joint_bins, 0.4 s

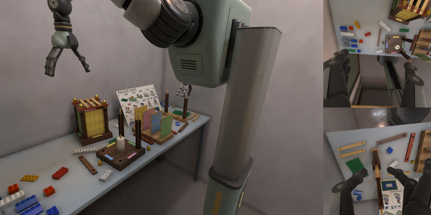R joints 101 77 -126 89 -65 6 13, 436 -545 242, -1 6 -100, 2 100 6, 47, tips 0 -33 145, 23 103 129, 0 32 147, -23 102 129. L joints 140 45 -136 109 -73 29 -126, 503 311 498, 1 0 -100, 0 -100 0, 126, tips 0 76 145, 23 -74 147, 0 -74 147, -23 -74 147. Torso joints 914. Base. Camera -227 610 604, 58 -74 -34, -77 -63 4

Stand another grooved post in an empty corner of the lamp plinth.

115 124 126 125 143 126 128 96 128 128 128 128 128 128 128 128 128 128 128 128 128 128 128 128 128 128 128 255 128 128 128 128 128 128 128 128 128 128 128 128 128 128 128 128
